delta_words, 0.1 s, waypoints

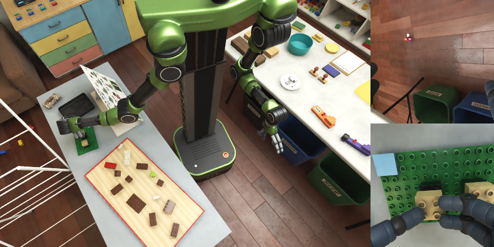R -684 1268 628, -1 100 2, 40 2 -92, 14, tips 0 -17 129, 12 15 131, -12 14 131. L 442 1234 524, 22 84 -51, -33 55 77, 126, tips 0 75 145, 12 -74 147, -12 -73 147. Base. Camera 2107, -3 88 47, 100 3 0

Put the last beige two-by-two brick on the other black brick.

R right 3 down 5 close 14t500516490i500488494m500487493 L right 0 tipaway 0m500501500 B500500500
